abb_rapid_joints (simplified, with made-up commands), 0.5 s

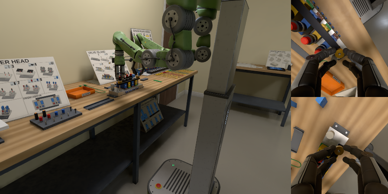R joints -12 -8 79 44 116 153 -86, 511 -108 124, 0 0 -100, -84 -55 0, 16, tips 18 -16 147, 18 17 147, -18 16 147, -18 -17 147. L joints -12 -9 82 41 119 149 90, 512 109 124, 0 0 -100, -76 65 0, 16, tips 18 16 147, 18 -16 146, -18 -16 147, -18 16 146. Torso joints 735. Base. Camera -243 961 397, 50 -80 -34, -84 -55 4
T_ROB_R: MoveAbsJ [-11.8,-8.4,78.7,44.2,115.9,152.7,-85.7], v10, fine, tool0;
T_ROB_R: g_MoveTo 16.4;
T_ROB_R: Set_thumb [18.1,-15.8,147.0];
T_ROB_R: Set_index [18.4,16.6,146.7];
T_ROB_R: Set_middle [-18.4,16.1,146.5];
T_ROB_R: Set_ring [-18.4,-16.6,146.8];
T_ROB_L: MoveAbsJ [-11.7,-9.3,81.9,40.6,119.0,149.0,90.2], v10, fine, tool0;
T_ROB_L: g_MoveTo 16.1;
T_ROB_L: Set_thumb [18.3,15.8,146.7];
T_ROB_L: Set_index [18.4,-16.3,146.5];
T_ROB_L: Set_middle [-18.4,-16.0,146.5];
T_ROB_L: Set_ring [-18.4,16.2,146.2];
Set_torso [735.4];
Set_base [0.0,0.0,0.0];

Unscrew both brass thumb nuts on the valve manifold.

T_ROB_R: MoveAbsJ [-11.7,-5.2,70.7,53.0,104.5,165.4,-29.7], v80, fine, tool0;
T_ROB_R: g_MoveTo 16.1;
T_ROB_R: Set_thumb [18.6,-16.1,146.9];
T_ROB_R: Set_index [18.4,16.3,146.5];
T_ROB_R: Set_middle [-18.4,16.6,146.2];
T_ROB_R: Set_ring [-18.4,-16.3,146.7];
T_ROB_L: MoveAbsJ [-11.7,-10.5,89.0,32.1,123.3,143.7,27.0], v80, fine, tool0;
T_ROB_L: g_MoveTo 16.2;
T_ROB_L: Set_index [18.4,-16.4,146.4];
T_ROB_L: Set_middle [-18.4,-16.5,146.2];
T_ROB_L: Set_ring [-18.4,16.6,146.1];
Set_torso [729.7];
Set_base [0.0,0.1,0.0];
